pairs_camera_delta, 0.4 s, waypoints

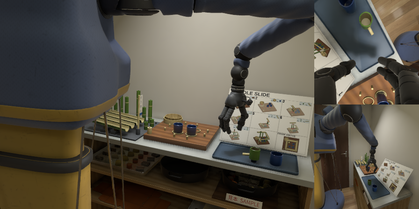R 363 111 1312, -4 97 25, -87 9 -49, 60, tips 0 -42 177, 15 40 178, -15 41 178. Base. Camera 1341, 3 -97 -24

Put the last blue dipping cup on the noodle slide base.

position x=+117 y=+35 z=-85 rotation rx=-0.4 ry=+3.9 rz=+0.8 grip=+1 thumb thumb_x=+0 thumb_y=-1 thumb_z=+0 middle middle_x=+0 middle_y=+0 middle_z=+0 | base forward=+0 left=+0 turn_left=+0.0
